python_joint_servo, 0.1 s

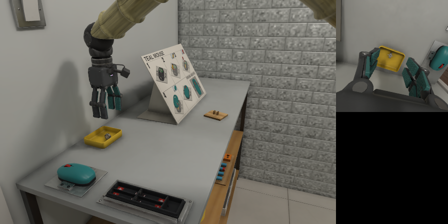R joints 130 2 -29 74 24 -62 -16, 865 -485 883, 0 0 -100, 30 95 0, 70. Torso joints 453. Camera 591 236 1178, 9 -92 -38, -100 -9 -2
arm.servo_j([2.270, 0.037, -0.512, 1.284, 0.415, -1.083, -0.272])
arm.gripper.move(0.070)
torso.move(0.453)

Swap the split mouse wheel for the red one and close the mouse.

arm.servo_j([2.291, 0.031, -0.514, 1.302, 0.409, -1.093, -0.273])
